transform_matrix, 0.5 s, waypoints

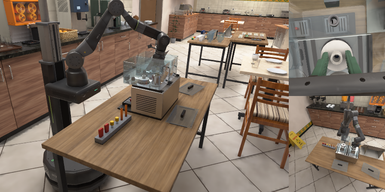R 526 294 239, -23 0 -97, 0 100 0, 36. Base. Camera 1081 -1108 714, -37 83 -42, 91 42 4
matrix: -0.972 0.001 -0.234 0.526 0.001 1.000 0.002 0.294 0.234 0.002 -0.972 0.239; gripper: 0.036
base: 0.000 0.000 0.000

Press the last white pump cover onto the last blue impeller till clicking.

matrix: -0.970 -0.006 -0.241 0.526 -0.006 1.000 0.001 0.293 0.241 0.002 -0.970 0.316
